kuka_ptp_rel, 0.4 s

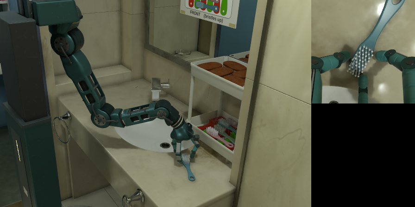R joints 50 17 94 9 -65 159, 398 -377 25, 3 -17 -99, -85 52 -11, 53, tips 0 -35 152, 30 17 152, -30 17 152. Torso joints 665. Base. Camera -467 -1214 855, 58 69 -43, 78 -63 3

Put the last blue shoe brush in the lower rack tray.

PTP_REL {A1 0.02, A2 -0.02, A3 -0.24, A4 0.04, A5 0.25, A6 -0.06}
GRIP(42.8)
SET_thumb({thumb_x 0.0, thumb_y 8.8, thumb_z -0.1})
SET_index({index_x -6.8, index_y -3.5, index_z 0.0})
SET_middle({middle_x 7.0, middle_y -3.4, middle_z -0.1})
